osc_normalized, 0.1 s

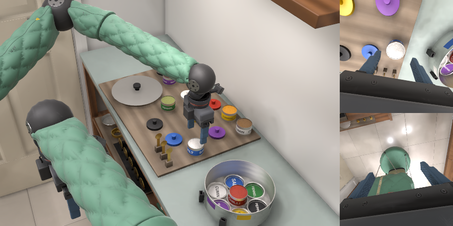R 348 -100 261, 0 0 -100, 0 -100 0, 110. L 803 97 100, 0 0 -100, -1 -100 0, 72. Base. Camera 283 -725 975, 35 69 -63, 89 -45 1

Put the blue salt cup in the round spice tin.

[0.000, 0.000, 0.000, 0.000, 0.000, 0.000, -1.00, 0.000, 0.000, -0.011, 0.000, 0.000, 0.000, -0.30, 0.000, 0.000, 0.000]
